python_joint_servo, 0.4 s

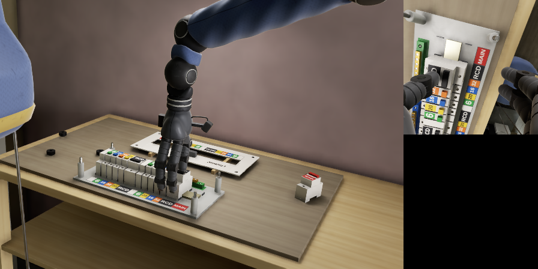R joints 95 63 -124 135 -66 -20 -28, 472 -343 100, 4 1 -100, -99 -9 -4, 96, tips 0 -61 176, 15 57 178, -15 57 179. Torso joints 865. Base. Camera -532 -772 598, 89 32 -33, 37 -93 8
arm.servo_j([1.662, 1.102, -2.160, 2.358, -1.147, -0.357, -0.492])
arm.gripper.move(0.096)
arm.move_thumb(0.000, -0.061, 0.176)
arm.move_index(0.015, 0.057, 0.178)
arm.move_middle(-0.015, 0.057, 0.179)
torso.move(0.865)
base.move(0.000, 0.000, 0.000)

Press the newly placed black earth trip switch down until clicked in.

arm.servo_j([1.646, 1.081, -2.165, 2.324, -1.150, -0.320, -0.498])
arm.gripper.move(0.081)
arm.move_thumb(0.000, -0.056, 0.178)
arm.move_middle(-0.015, 0.058, 0.179)
torso.move(0.864)
